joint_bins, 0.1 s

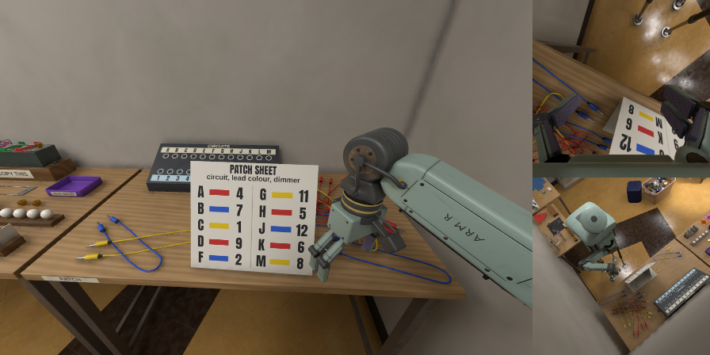R joints 95 101 -60 123 -63 107 -167, 518 -179 968, 0 0 -100, -38 93 0, 120. Torso joints 584. Base. Head -3 31. Camera 244 -3 1338, 86 -4 -51, -5 -100 0

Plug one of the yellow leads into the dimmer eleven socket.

128 128 128 128 128 128 128 255 128 140 119 127 128 128
